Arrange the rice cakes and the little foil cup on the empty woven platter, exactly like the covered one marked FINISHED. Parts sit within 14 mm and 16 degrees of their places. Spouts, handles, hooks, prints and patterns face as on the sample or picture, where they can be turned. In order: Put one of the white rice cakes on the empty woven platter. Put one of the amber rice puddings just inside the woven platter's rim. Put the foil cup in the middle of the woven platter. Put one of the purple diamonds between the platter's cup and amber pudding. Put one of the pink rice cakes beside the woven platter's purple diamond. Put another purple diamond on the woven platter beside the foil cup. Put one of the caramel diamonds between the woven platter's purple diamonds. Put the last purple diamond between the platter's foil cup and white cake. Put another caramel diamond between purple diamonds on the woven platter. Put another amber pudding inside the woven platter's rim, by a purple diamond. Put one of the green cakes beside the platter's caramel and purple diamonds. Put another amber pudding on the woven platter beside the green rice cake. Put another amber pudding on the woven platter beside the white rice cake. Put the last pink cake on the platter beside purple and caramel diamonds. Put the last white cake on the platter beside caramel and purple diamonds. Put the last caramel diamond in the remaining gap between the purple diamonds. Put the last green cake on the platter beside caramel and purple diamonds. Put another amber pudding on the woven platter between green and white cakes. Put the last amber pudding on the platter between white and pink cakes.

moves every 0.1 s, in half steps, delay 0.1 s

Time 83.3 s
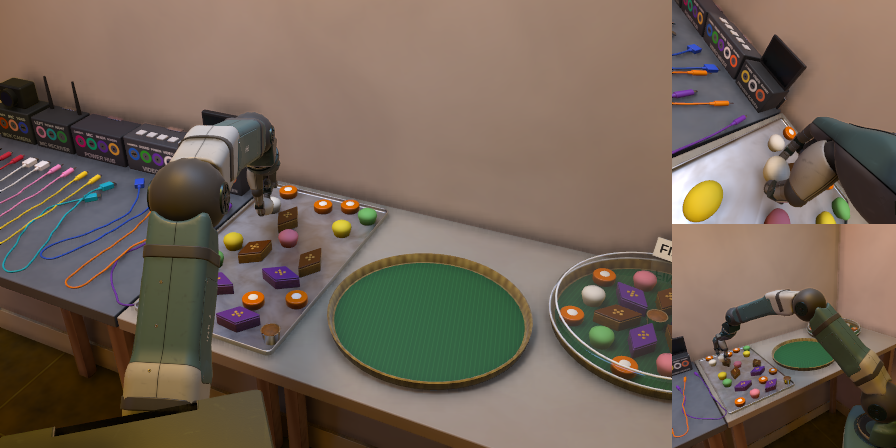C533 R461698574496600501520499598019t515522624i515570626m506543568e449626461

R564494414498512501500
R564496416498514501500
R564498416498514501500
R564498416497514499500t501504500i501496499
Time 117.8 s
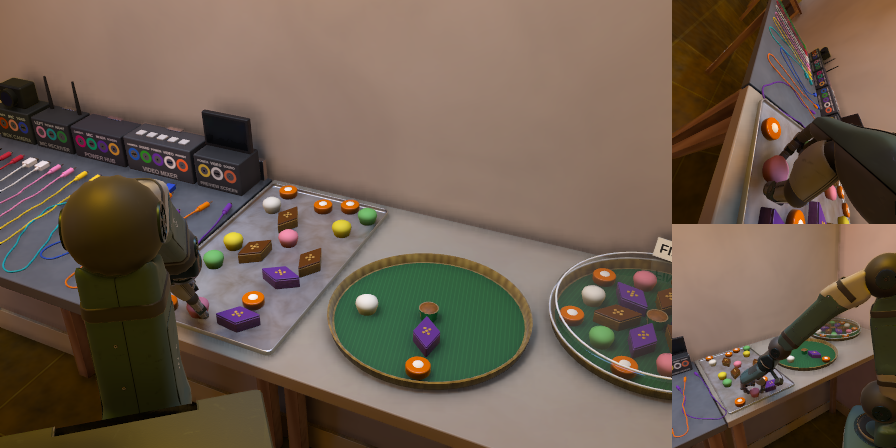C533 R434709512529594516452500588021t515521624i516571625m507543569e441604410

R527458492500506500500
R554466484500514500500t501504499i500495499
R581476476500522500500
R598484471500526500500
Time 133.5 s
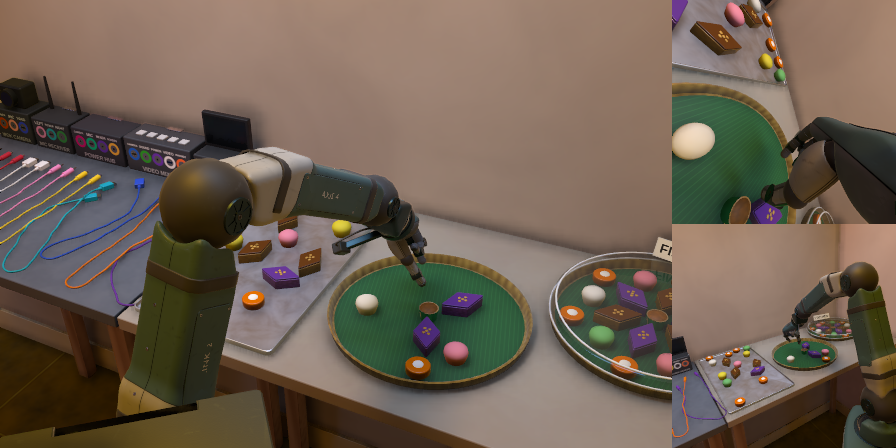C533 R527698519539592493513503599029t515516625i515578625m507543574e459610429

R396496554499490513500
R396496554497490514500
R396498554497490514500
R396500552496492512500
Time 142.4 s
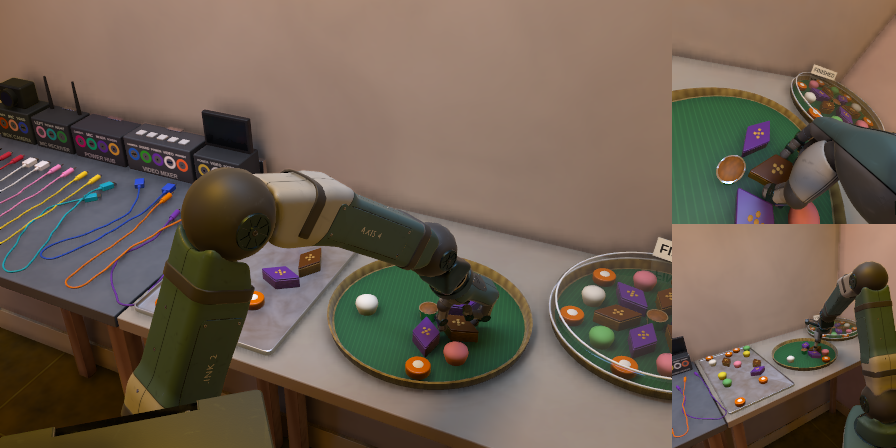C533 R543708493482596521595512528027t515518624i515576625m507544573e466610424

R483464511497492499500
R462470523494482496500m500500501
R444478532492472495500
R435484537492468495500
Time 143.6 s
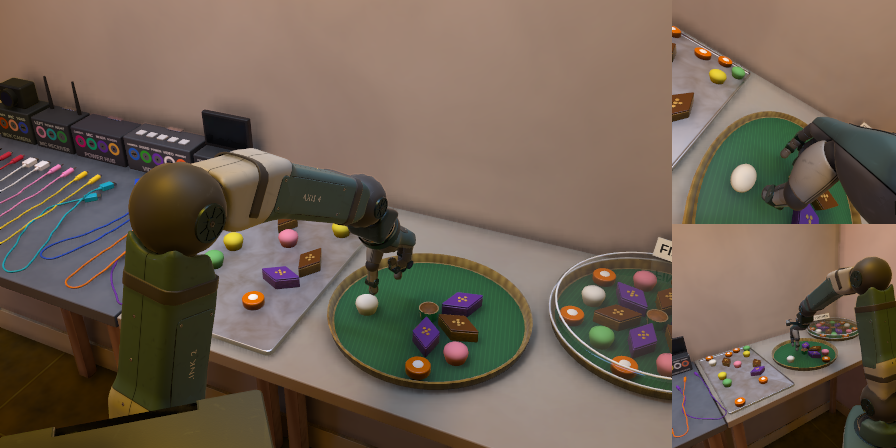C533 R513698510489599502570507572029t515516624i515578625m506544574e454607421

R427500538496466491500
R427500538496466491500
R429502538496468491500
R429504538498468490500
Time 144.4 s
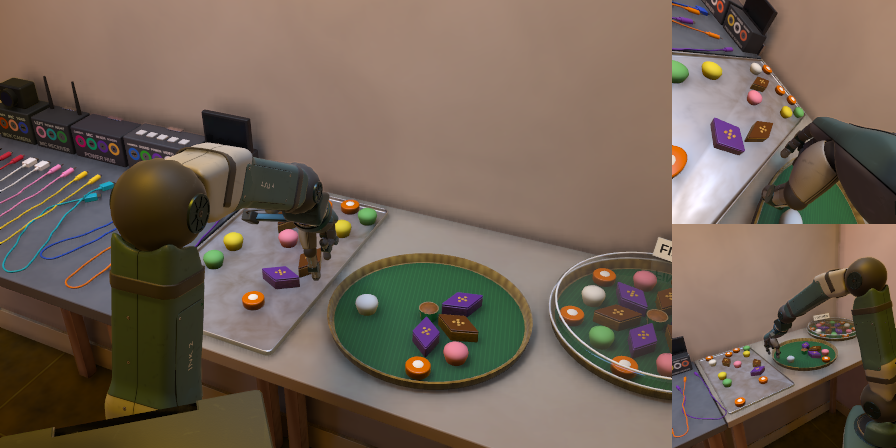C533 R486698524505600496529502596029t515516624i515578625m506544574e449607424

R431510532500470489500
R437512530501472491500
R452518525502478493500
R466520517502486495500
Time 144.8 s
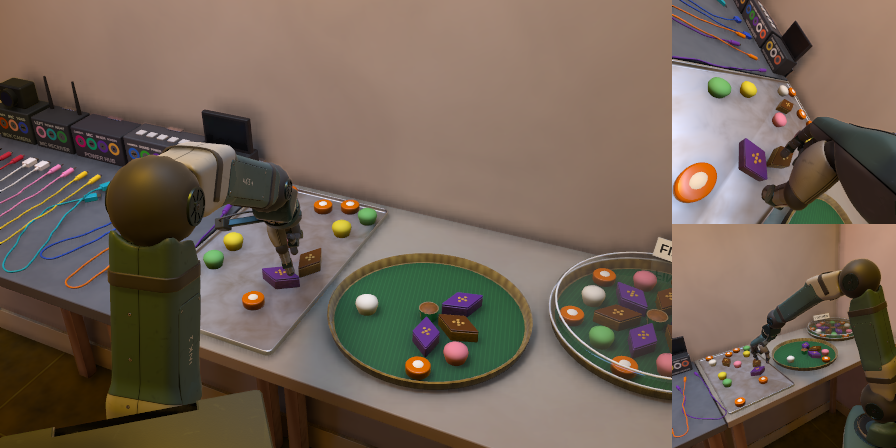C533 R473700531514599498508501600029t515516624i515578625m506544574e447607427

R479512508
R490504502500498500500
hold
hold
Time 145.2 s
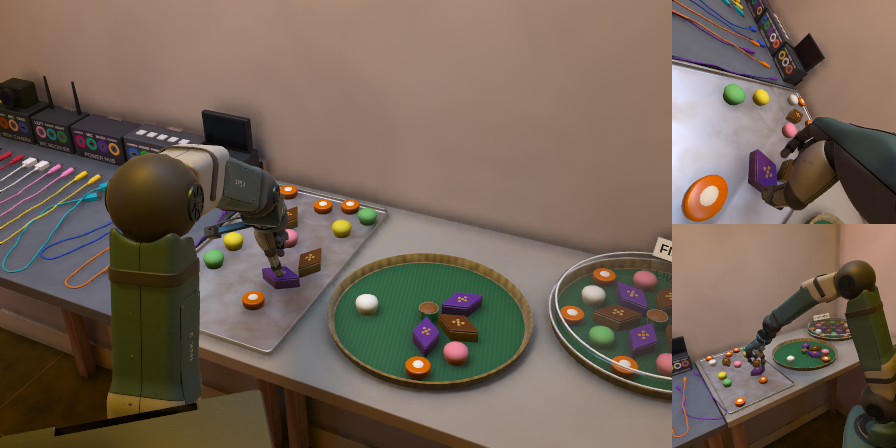C533 R468703533516599500501500600029t515516624i515578625m506544574e447608429

R500512500
R500526500
R500532500
R500530500t501505500i500495500
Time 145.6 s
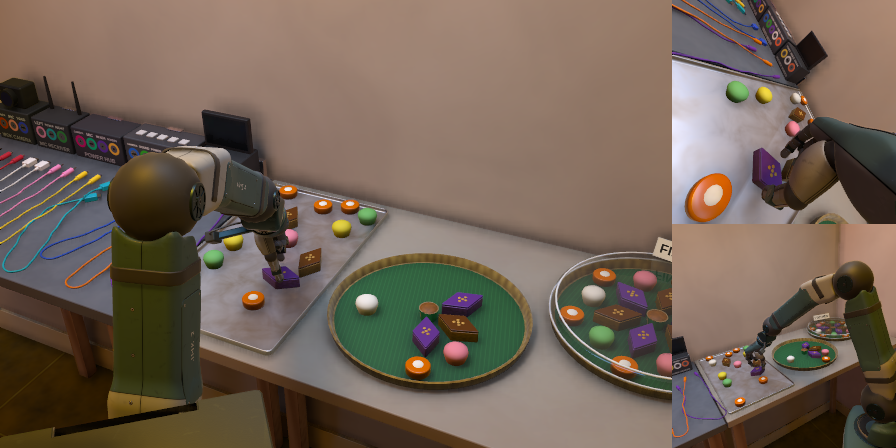C533 R468706533516599499501500600029t515516624i515578625m506544574e447608430

R500520500502500499500
R500514500t500505500i500495500
R500508500t500504500i500495500
Rt500499500i500499500
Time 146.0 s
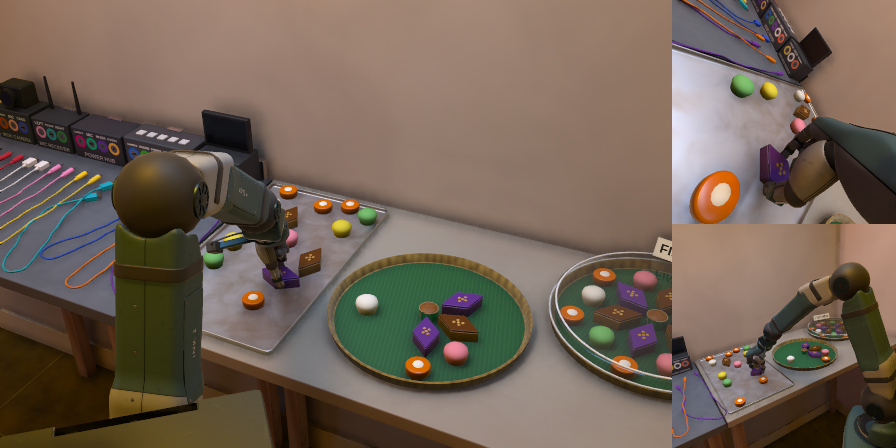C533 R468710533516599500501500600023t515521624i515573626m506544574e447609432

Rt500502499i500496499m500500499
Rm500500497
Rt501504500
Ri501496500m500500497
R500498500m500500497
R500490500
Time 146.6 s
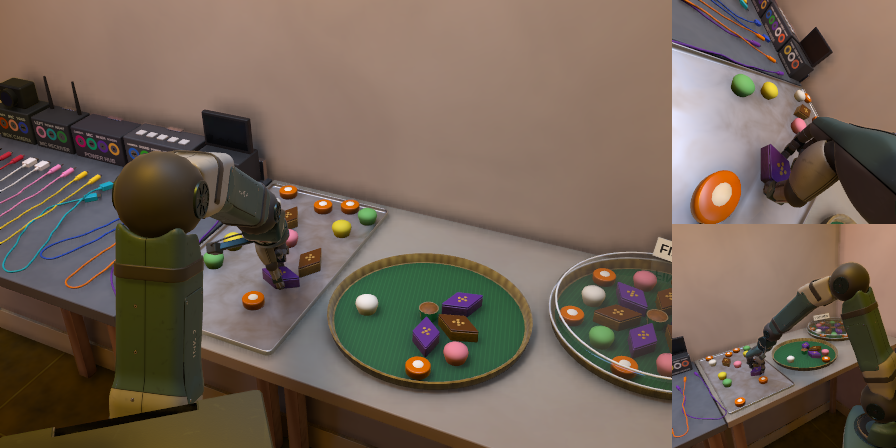C533 R468710533516599500501500600021t515522624i515572625m507544571e447609433

R500478500m500500498
R500464500
R506454498
R527452492500506500500t500505499i500496499
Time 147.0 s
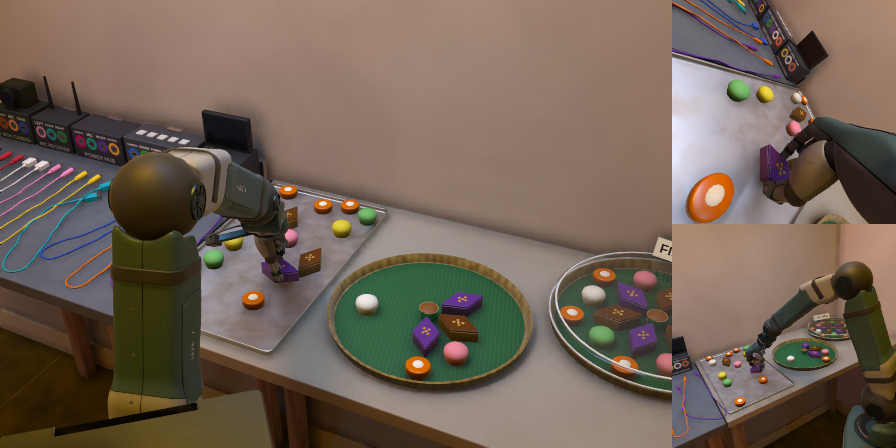C533 R468705533516599500501500600021t516521624i516571626m507544568e447609431

R553458482500512500500
R580472474500518500500
R599482467500522500500
R611490465500524500500
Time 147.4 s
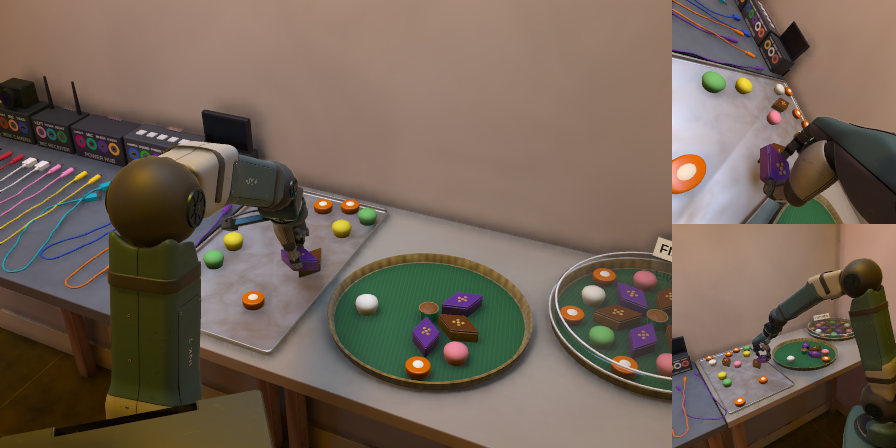C533 R480698529516599499511500599020t516522624i515571625m507544568e448607426

R612494462500526500500
R614500461500524500500
R614504461499524498500
R608512463499522498500
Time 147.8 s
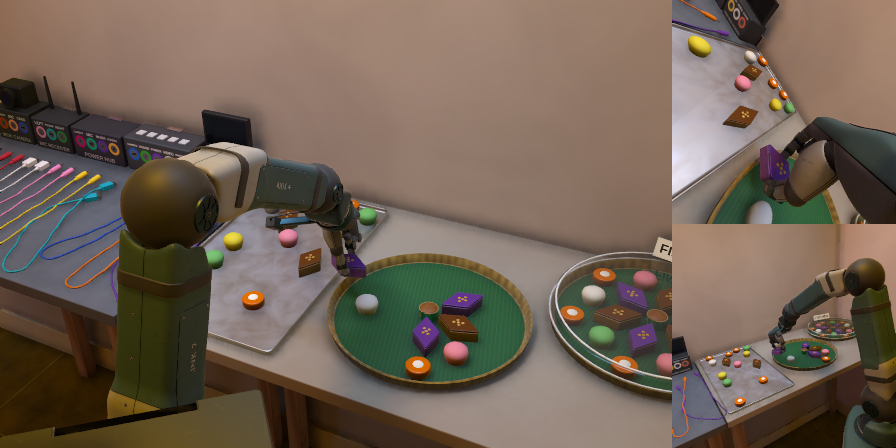C533 R502697522515599496528500596020t516523624i515571625m507544568e451607424

R597518468500520500500
R574522474500516500500
R549524482
R524516491499504498500
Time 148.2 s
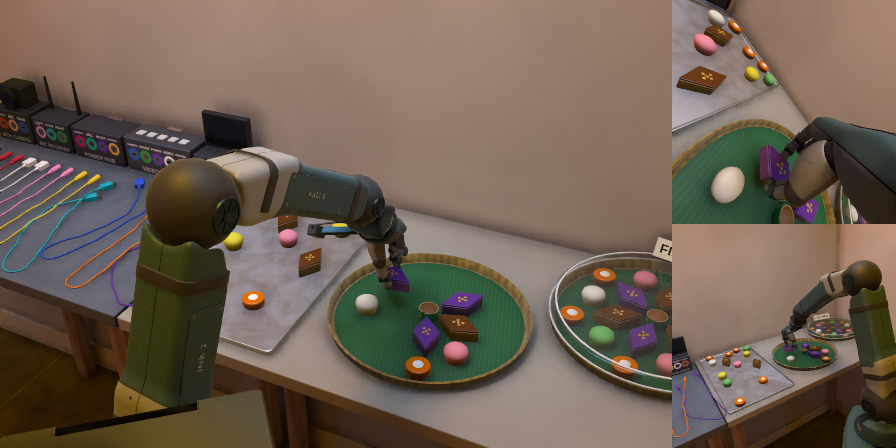C533 R519701516514599494540500591019t516523624i515571625m507544568e457609427

R509506496
hold
hold
R502514499
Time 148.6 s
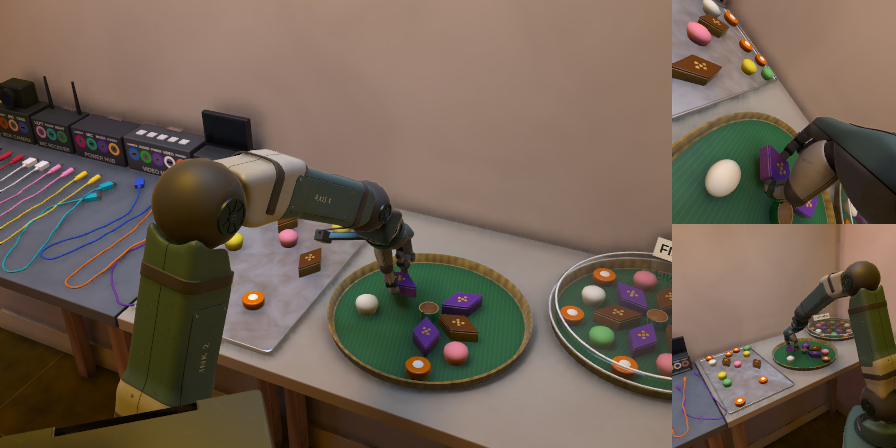C533 R521702515515599493541500591019t516523624i515570625m507544568e458609428

R502528499499498498500
R500534500499496498500
R500530500499496498500
R500522500499496498500
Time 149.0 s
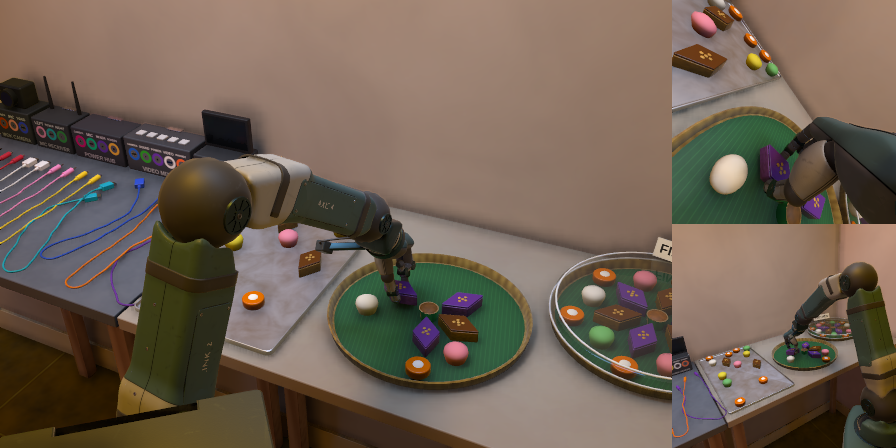C533 R521708515516599493540500592019t516523624i515570625m507544568e460610429

R500514500t499502500
R497508499499498498500t500501500i500499500
Rt500499500i500501500
R500502500t500497500i500504500
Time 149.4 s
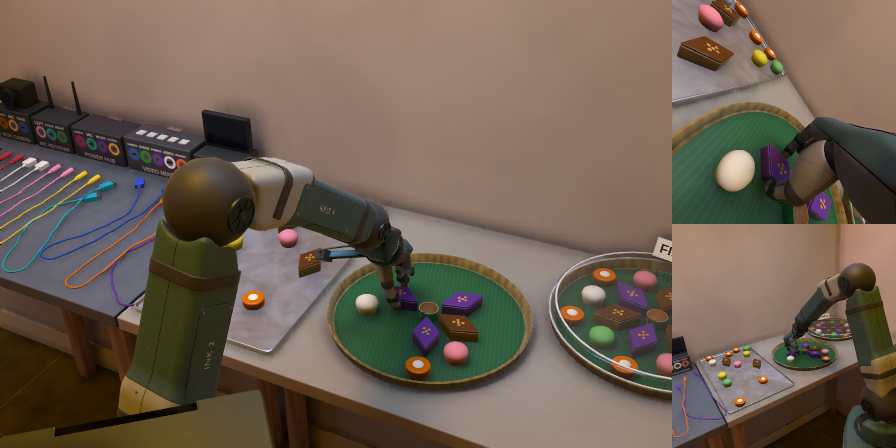C533 R521710515517598493538500592020t515523624i515571625m507544568e461611431

Rt500496500i500504500
hold
Ri500502500m500500503
Rt500498500m500500504
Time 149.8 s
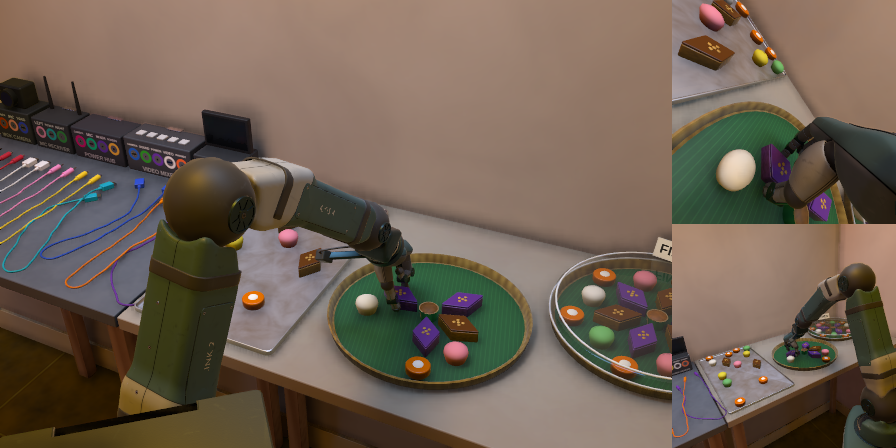C533 R521711515517598493538500593025t515519624i515575625m507544568e461611431

Ri500501500m500500504
Rm500500503
hold
hold
R500488500m500500501
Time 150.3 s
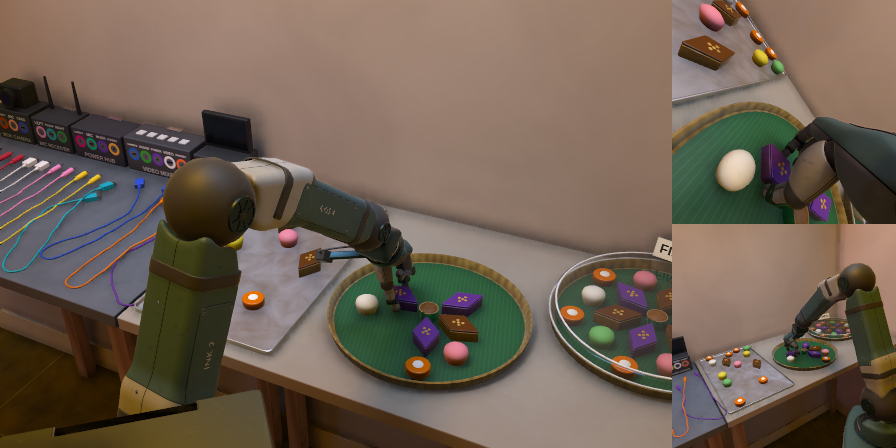C533 R521711515517598493538500593027t515518624i515576625m507544573e461611431

R500476500
R500464500
R498460501501502502500t500494500i500506500
R488460509503508507500
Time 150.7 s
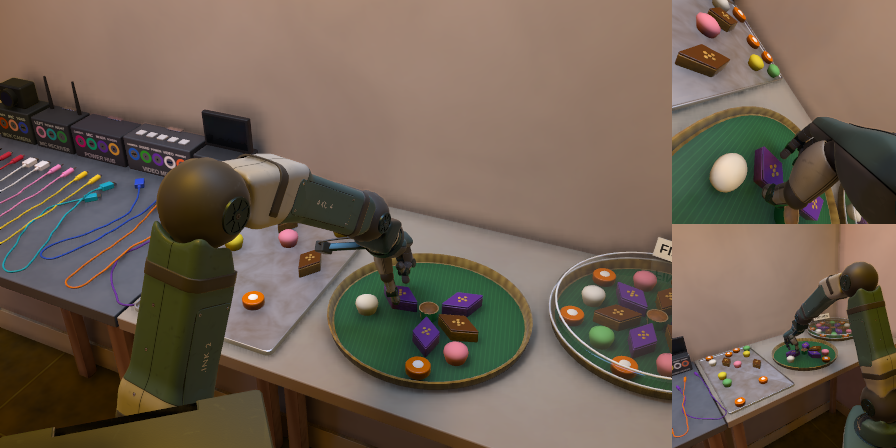C533 R521705515517598493538500592027t515517624i515576625m507544574e459610429

R477466519504514516500
R468476527506520521500
R461484532509524524500
R457488533509526524500
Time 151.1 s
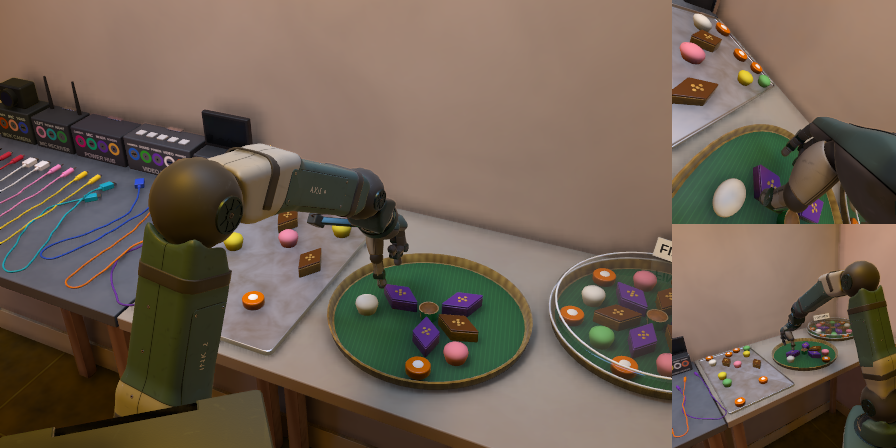C533 R516699519505600495548502588036t515512624i515582625m507544574e458609428

R454492532511528524500
R455496534511528524500
R453498533513528523500
R453500533515528522500
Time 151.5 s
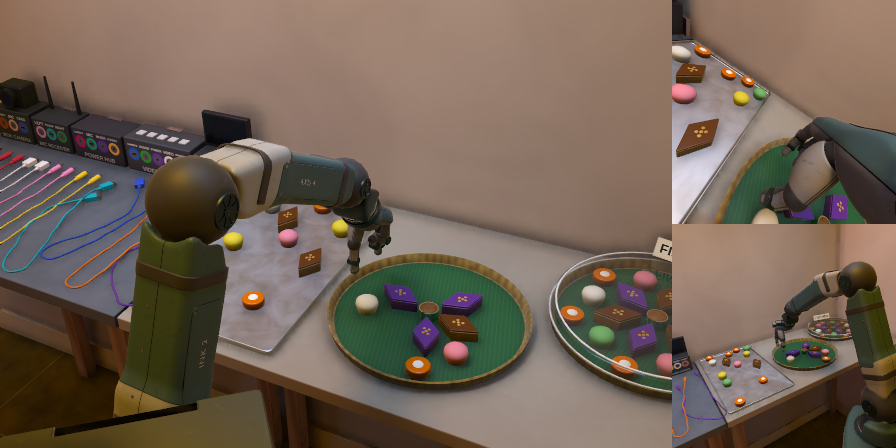C533 R506698526488599504564505577036t515512624i515582625m507544574e456609430

R454500532517528521500
R456502530517526521500
R456504530517526521500
R457506527519526521500
